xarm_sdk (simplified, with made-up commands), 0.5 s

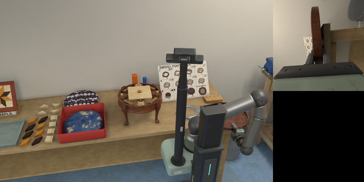R 169 -323 26, 100 -10 0, 0 0 -100, 24. Base. Camera -1094 515 1224, 84 -11 -53, -16 -99 -5
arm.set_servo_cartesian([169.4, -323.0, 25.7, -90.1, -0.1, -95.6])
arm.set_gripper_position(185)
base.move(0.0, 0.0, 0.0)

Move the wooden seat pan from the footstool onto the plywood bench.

arm.set_servo_cartesian([169.6, -322.5, 12.3, -89.1, -0.2, -95.6])
arm.set_gripper_position(0)
